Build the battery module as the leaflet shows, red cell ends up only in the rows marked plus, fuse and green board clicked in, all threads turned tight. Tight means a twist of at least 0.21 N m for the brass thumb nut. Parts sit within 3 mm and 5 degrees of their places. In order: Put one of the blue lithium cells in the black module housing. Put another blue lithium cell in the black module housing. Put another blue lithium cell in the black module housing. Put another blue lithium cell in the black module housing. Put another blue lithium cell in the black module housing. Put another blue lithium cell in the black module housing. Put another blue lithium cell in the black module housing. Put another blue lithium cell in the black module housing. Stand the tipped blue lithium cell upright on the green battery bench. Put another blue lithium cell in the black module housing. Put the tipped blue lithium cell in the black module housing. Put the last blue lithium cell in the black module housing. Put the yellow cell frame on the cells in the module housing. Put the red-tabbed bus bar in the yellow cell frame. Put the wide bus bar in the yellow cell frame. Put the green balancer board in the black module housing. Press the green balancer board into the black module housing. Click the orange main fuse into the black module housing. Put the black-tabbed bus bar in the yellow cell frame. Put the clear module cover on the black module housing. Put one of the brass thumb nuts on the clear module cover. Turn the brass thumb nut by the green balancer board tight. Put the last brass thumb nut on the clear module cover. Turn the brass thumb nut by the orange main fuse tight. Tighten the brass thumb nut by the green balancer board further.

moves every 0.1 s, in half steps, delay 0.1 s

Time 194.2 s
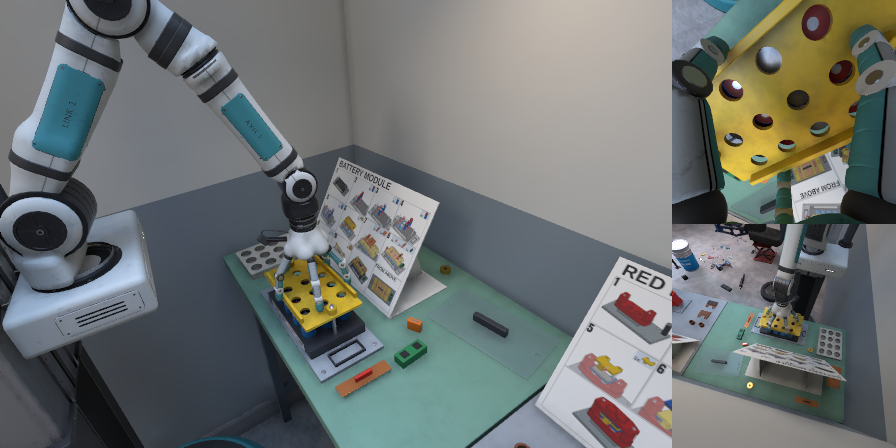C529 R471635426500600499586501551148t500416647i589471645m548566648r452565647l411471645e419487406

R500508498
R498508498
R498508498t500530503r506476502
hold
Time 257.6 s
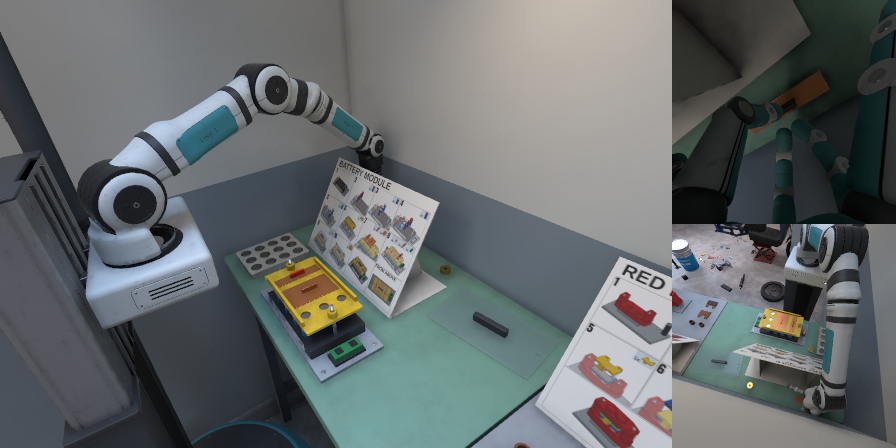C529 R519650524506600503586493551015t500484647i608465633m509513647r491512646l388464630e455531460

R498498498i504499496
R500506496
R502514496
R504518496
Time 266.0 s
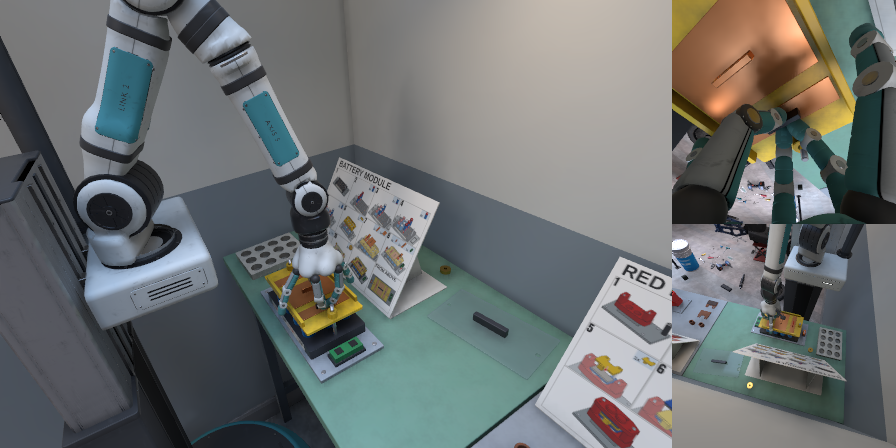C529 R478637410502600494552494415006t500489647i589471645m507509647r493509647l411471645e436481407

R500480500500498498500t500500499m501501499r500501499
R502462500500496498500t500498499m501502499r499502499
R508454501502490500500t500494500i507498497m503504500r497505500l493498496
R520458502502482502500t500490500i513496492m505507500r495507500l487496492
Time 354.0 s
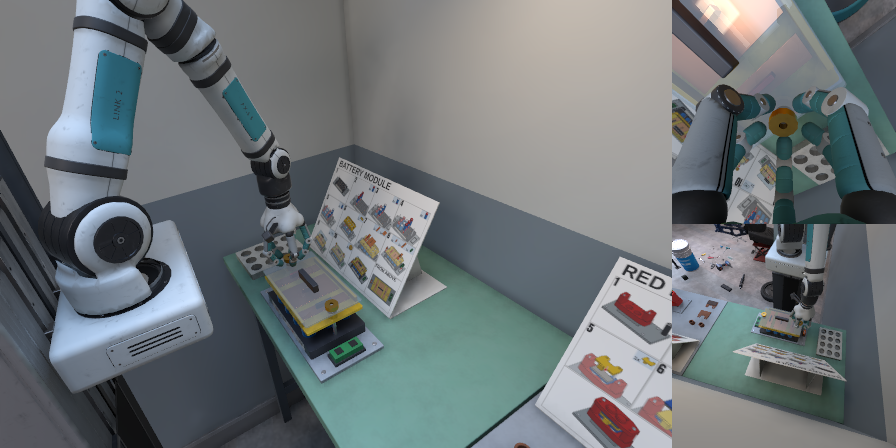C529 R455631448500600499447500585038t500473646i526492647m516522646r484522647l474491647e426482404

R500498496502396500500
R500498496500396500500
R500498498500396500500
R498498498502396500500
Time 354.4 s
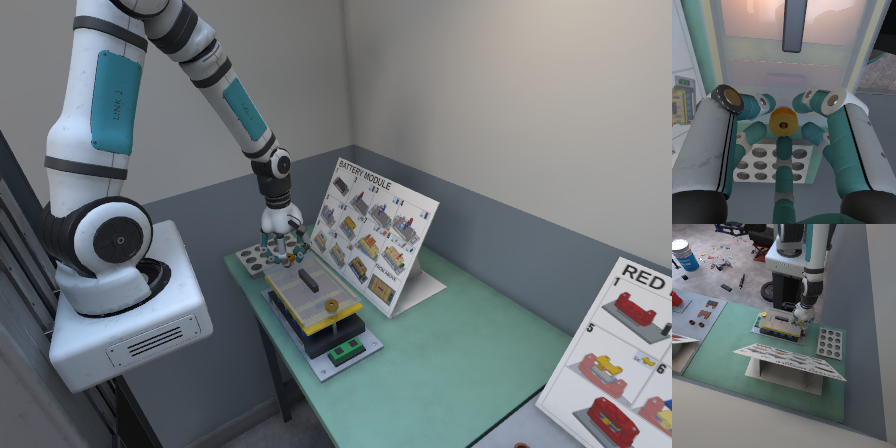C529 R455631448499600499403500523038t500473646i526492647m516522646r484522647l474491647e426482404

R498498498502394500500
R500498496500394500500
R500498498500402500500
R498498498500440500500
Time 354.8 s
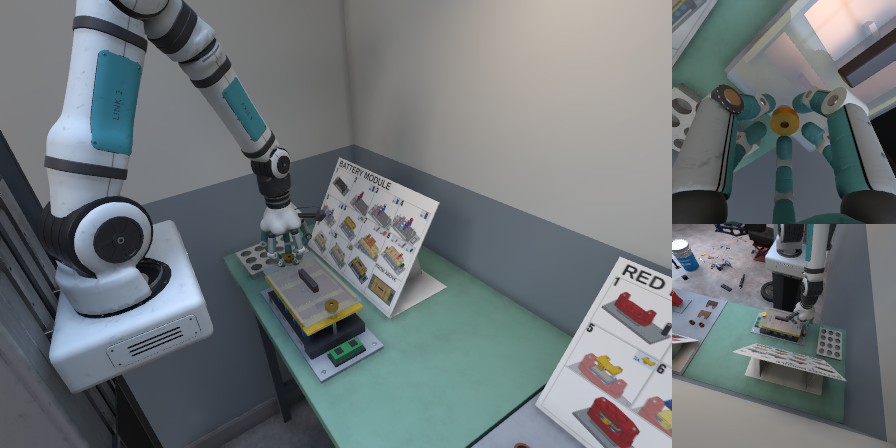C529 R455631448500600499415499447038t500473646i526492647m516522646r484522647l474491647e426482404

hold
R498498496502496500500
hold
hold
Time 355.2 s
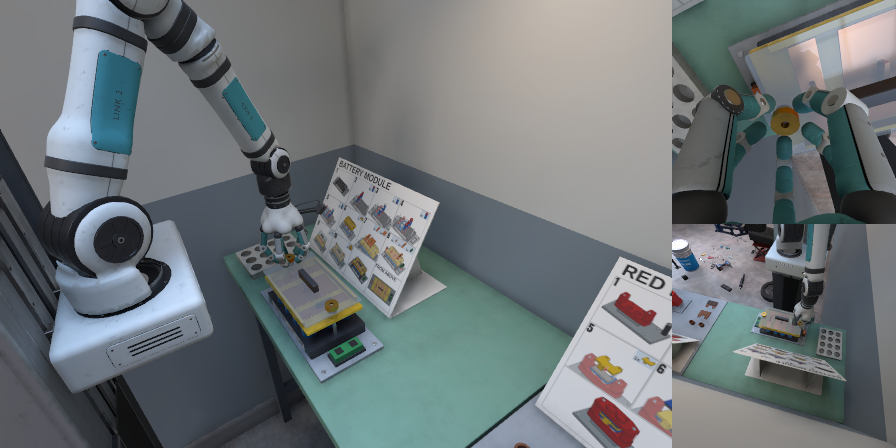C529 R455631448500600500432499426038t500473646i526492647m516522646r484522647l474491647e426482403

R500498498500506500500t500502500i498500500m500499500r501498500l502501500
R500498498500510500500t500505500i495501500m498496500r503496500l505502500
R500498498500512500500r503496500
R500498498500512500500t500505500i495502500m497496500r503496500l505502500
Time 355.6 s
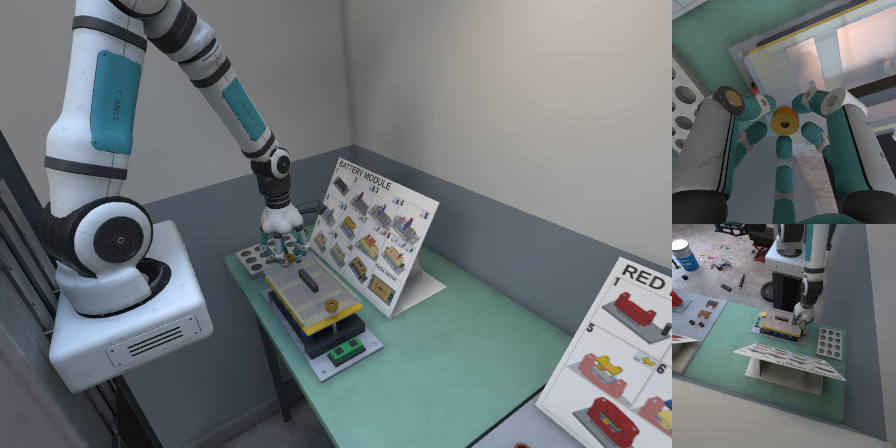C529 R455631448500600500429500430033t500476647i523492647m515521646r486520647l477492647e426482403

R500498496500510498500t500505500i494502500m497496500r503495500l505502500
R500498496500516498500t500505500i499500499r503495500l505502500
R498498498500550500500t500499500i500500499r500499499l503501500
R498500498500584500500t500505497i492503496m496495497r505494496l507502496
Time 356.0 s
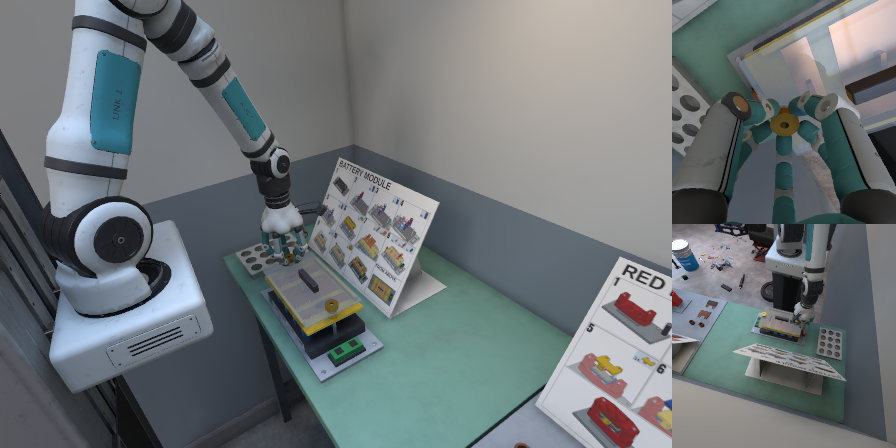C529 R455631448500600500420500440027t500479647i521493647m513518647r488517648l481494648e425481403

R500500496500600500500t500509495i485506493m492491494r508489493l511503493
R500500496500604500500t500513493i481507490m489487490r510485490l516504490
R498498496500606500500
R498498498500604500500r511487491
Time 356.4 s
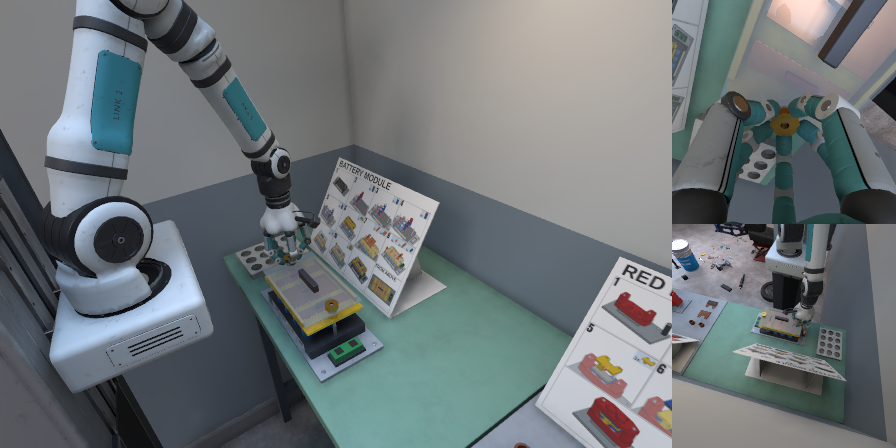C529 R455631448500600500400500500024t500480646i520494647m513516646r488516647l482494646e426482403

R498498498500604500500m490488492
R498498498500604500500
R498498498500604500500
R498498498500604500500
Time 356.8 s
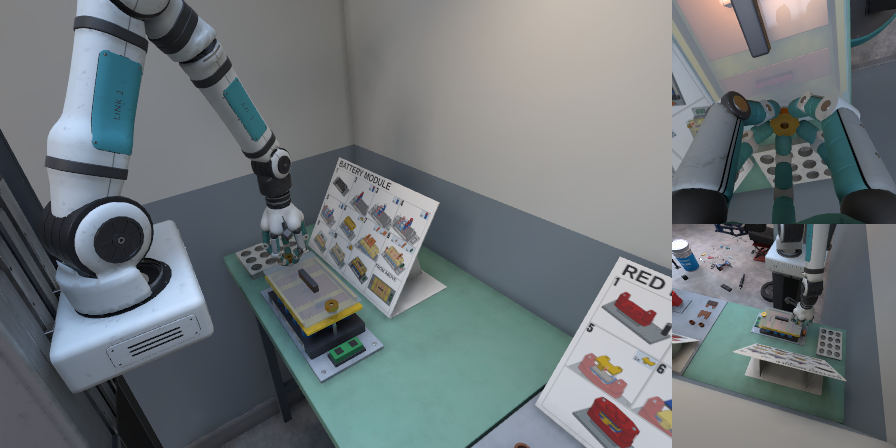C529 R455631448500600500429500570024t500480646i520494647m512516646r488515646l482494646e426482404

R498498498500606498500
R498498498500606498500
R498498498502604500500
R498498498502604500500
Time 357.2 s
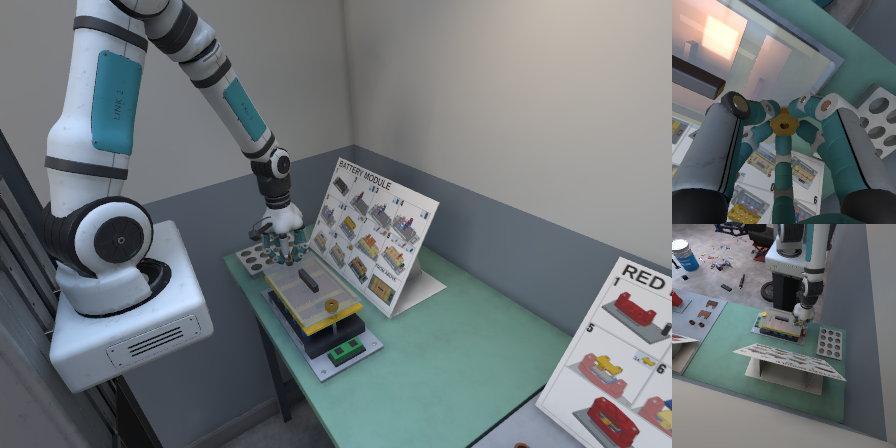C529 R455631448500600499509501600024t500480646i519494647m512516646r488516646l482494646e426482404

R498498500500604500500i483505491r512488491
R498498500500604500500
R498498500502604500500
R498498500502604498500
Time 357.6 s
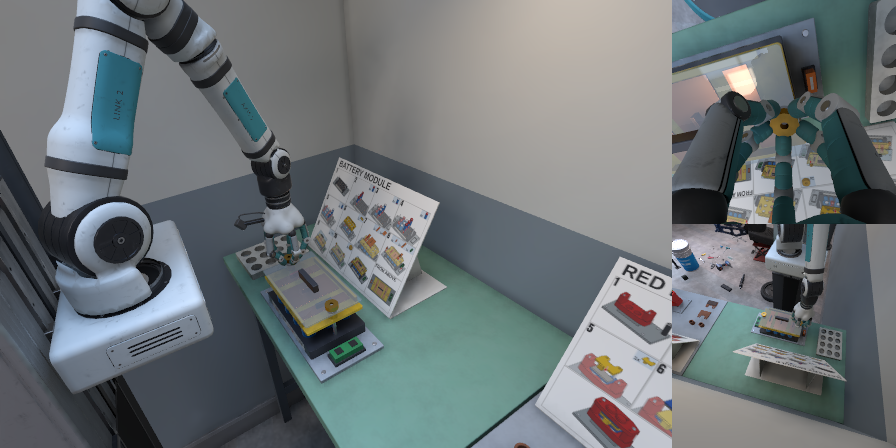C529 R455631448500600499576501565024t500480646i519494647m512516646r488516646l482494646e426482404

R498498500500604500500
R500498500500604500500
R500498500500604500500
R500498500502604498500
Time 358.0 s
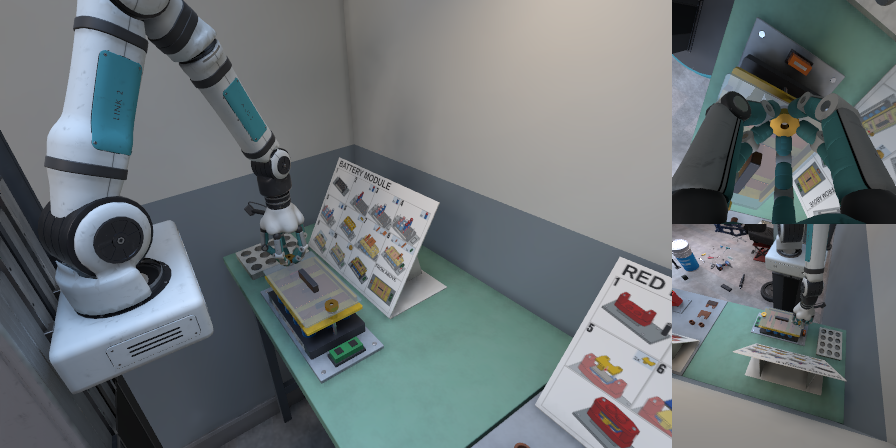C529 R455631448500600499600500503024t500480646i519494646m512516646r488516646l482494646e426482404

R500498500502606498500
R500498500500606500500
R500498500500604500500i483504491
R500498498500604500500
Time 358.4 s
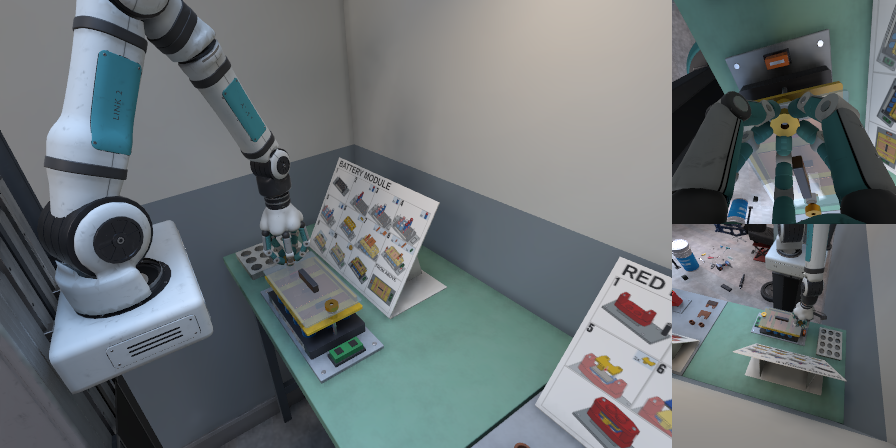C529 R455631448500600499573500431024t500481646i519494647m512517646r488516646l482494646e426482404

R500498498502604498500
R500498498500604498500
R500498498500604500500
R500498498500598500500
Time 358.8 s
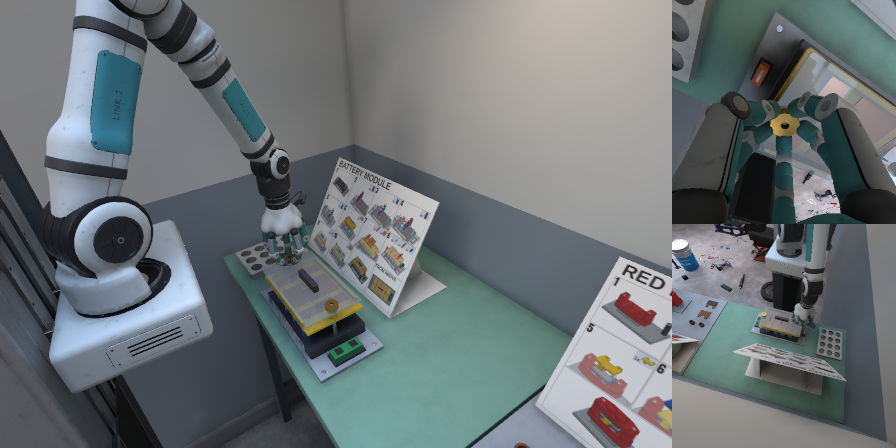C529 R455631448500600499494499400024t500480646i519493647m513516646r488516646l482494646e426482404

R500498498500562500500
hold
hold
Rm489488491l516503491
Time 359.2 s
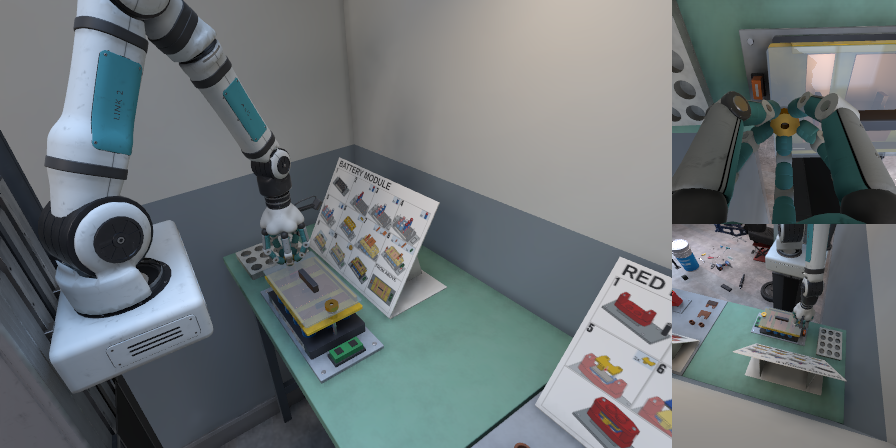C529 R455631448500600499458499409024t500480646i519493647m513516646r488516646l482494646e426482404

Rt500509496i487503494m492491494r509490494l512502494
R500498498502496500500t500503499i495501498m497497498r503497498l504501498
R500498498502492500500t500499500i501500500m501500500r500501500l499500500
R500498498500490500500
R500498498500482500500t500499500m501500500r500500499
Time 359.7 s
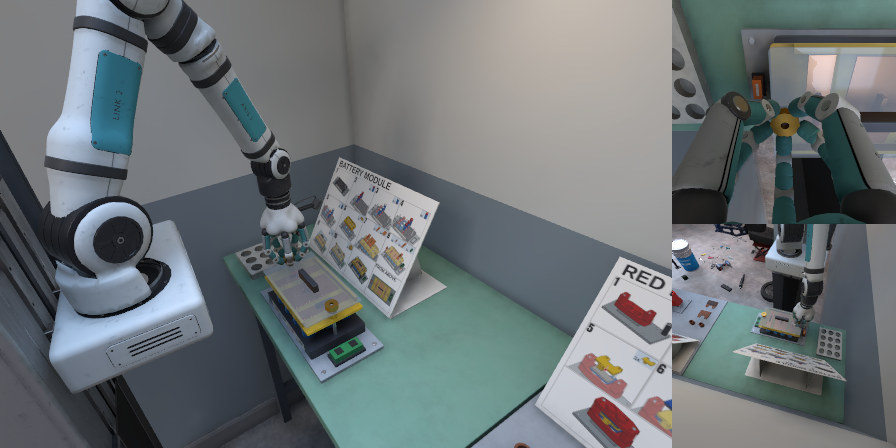C529 R455631448500600500462500407027t500479646i521494647m513518646r487517647l480494647e426482404

R500498496500448500500i500499500m501500500r500501500l500500499
R500498496500414500500t500497500i502498500m502502500r499502500l497499500
R498498498500398500500t500495500i505498500m503504500r498505500l494498500
R498498498500396500500m502504500r498504500l494498500
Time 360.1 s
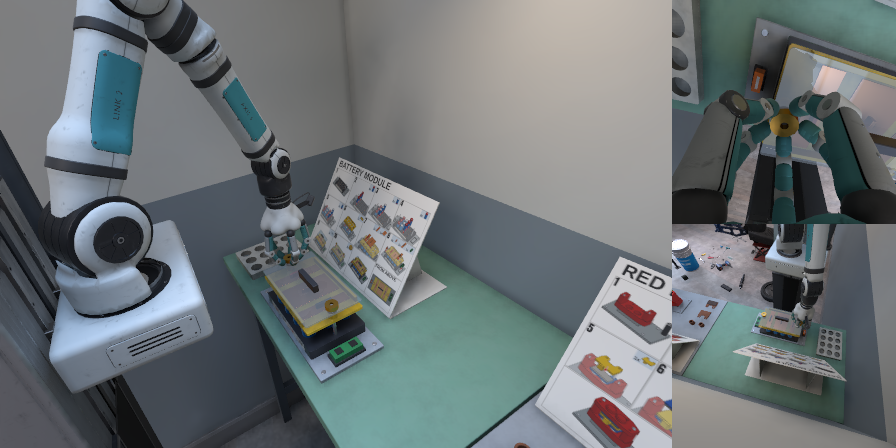C529 R455631448500600500497500400030t500478646i521493647m514519647r486519647l479493646e426482404

R498498496500396500500t500497500i503499500m501502500r498502500l496499500
R500500496500396500500l499500500
R500500498500396500500
R500498498500394500500
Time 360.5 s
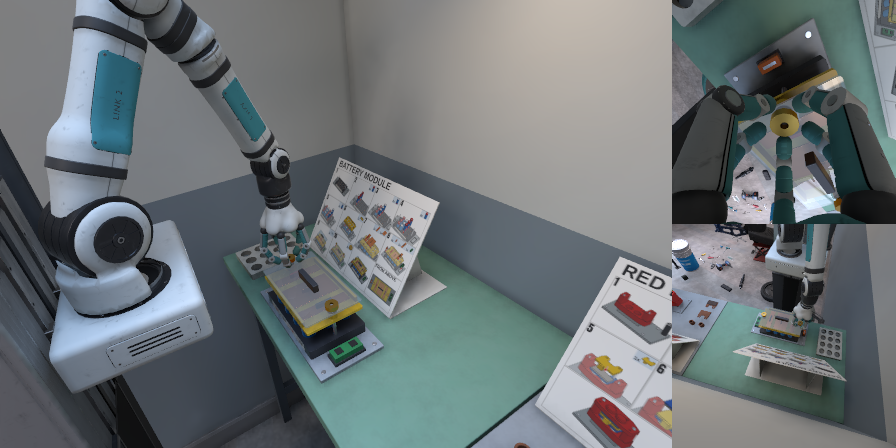C529 R455631448500600500568499427038t500473646i526491647m516522647r484522647l474492646e426482404

R498498498500394500500
R498498496500396502500
R498498496500396502500
R500498498500396500500
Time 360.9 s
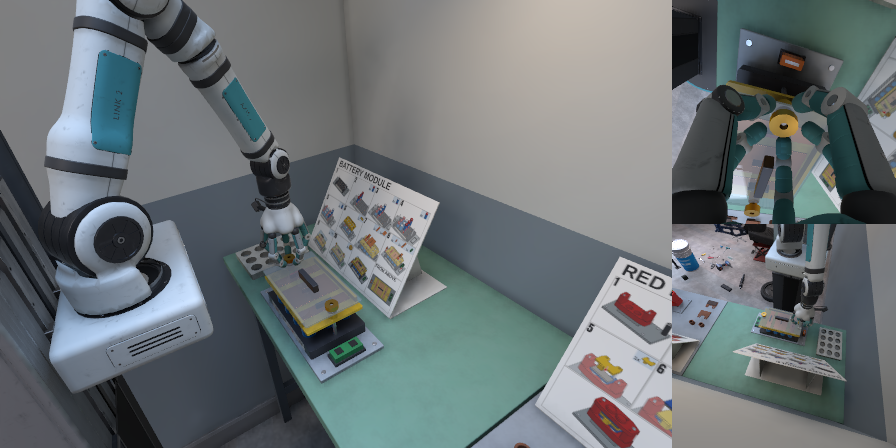C529 R455631448500600500600500506038t500473646i526491647m516522647r484522647l474492646e426482404

R500498498500396500500
R500498498500396500500
R500498498500394500500
R498498498500394500500
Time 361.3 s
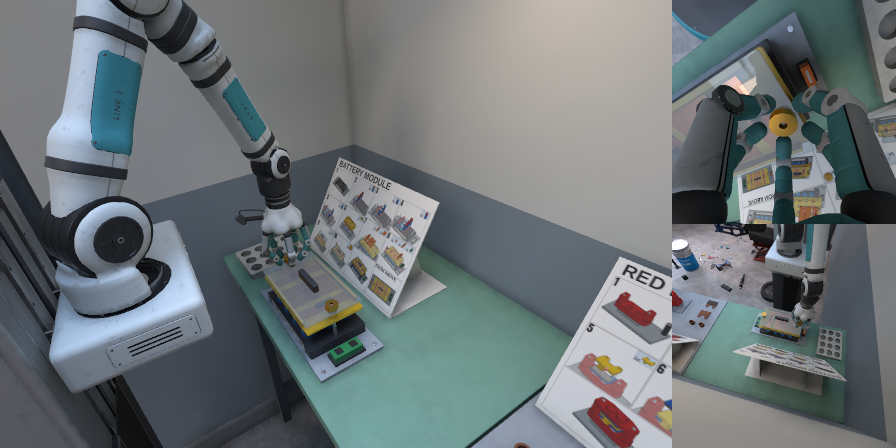C529 R455631448500600500574500568038t500473646i526491647m516522647r484522647l474492646e426482404

R498498498500396500500
R498498496500396500500
R500500496500396500500
R500500498500396500500
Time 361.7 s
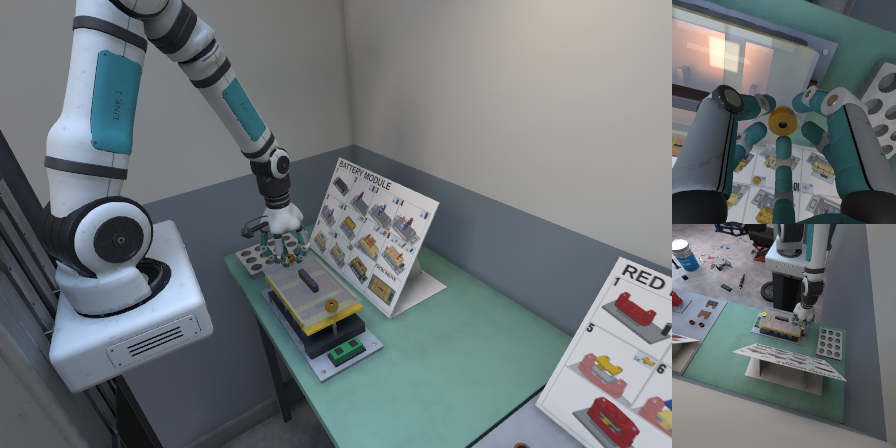C529 R455631448500600500494500600038t500473646i526491647m516522647r484522647l474492646e426482404

R500498498500396500500
R498498498500394500500
R498498496500394500500
R498498496500396500500
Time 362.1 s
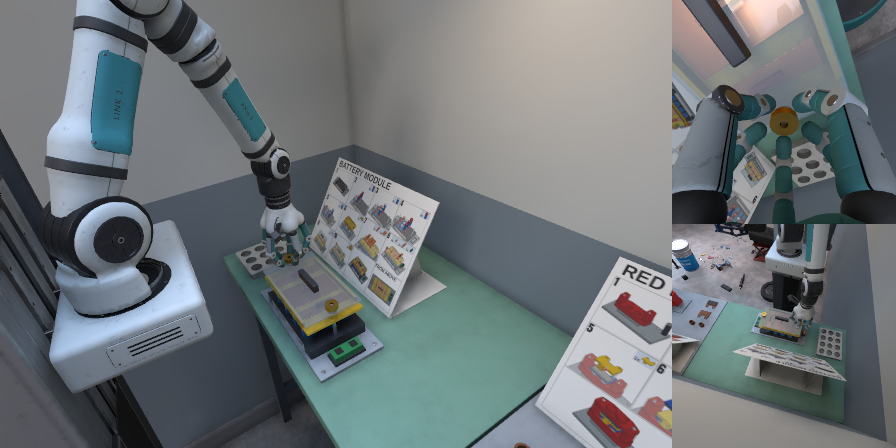C529 R455631448500600500432500574038t500473646i526491647m516522647r484522647l474492646e426482404

R500498498500396500500
R500498498500396500500
R500498498500396500500
R498498498500396500500
